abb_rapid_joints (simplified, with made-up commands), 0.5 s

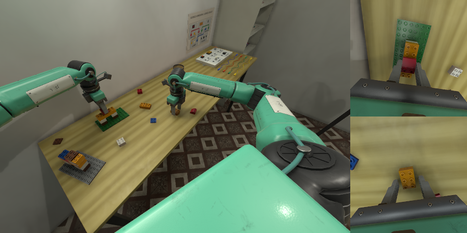R joints 61 54 -64 102 -106 95 19, 578 -322 24, 0 1 -100, 41 -91 -1, 48. L joints 93 10 -99 62 -83 84 -23, 718 26 88, -1 0 -100, -96 -28 1, 31. Torso joints 518. Base. Camera 124 -42 548, 58 -35 -74, -51 -86 0
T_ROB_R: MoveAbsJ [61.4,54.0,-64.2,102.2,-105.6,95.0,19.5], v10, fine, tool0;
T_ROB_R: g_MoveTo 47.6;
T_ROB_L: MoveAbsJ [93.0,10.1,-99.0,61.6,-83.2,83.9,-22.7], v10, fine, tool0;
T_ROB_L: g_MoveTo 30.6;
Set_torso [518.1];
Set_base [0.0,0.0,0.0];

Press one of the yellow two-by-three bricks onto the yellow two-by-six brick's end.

T_ROB_R: MoveAbsJ [61.1,53.7,-64.3,101.7,-105.8,94.7,19.3], v10, fine, tool0;
T_ROB_R: g_MoveTo 0.0;
T_ROB_L: MoveAbsJ [91.9,9.8,-99.4,60.9,-83.7,83.0,-23.0], v20, fine, tool0;
T_ROB_L: g_MoveTo 20.9;
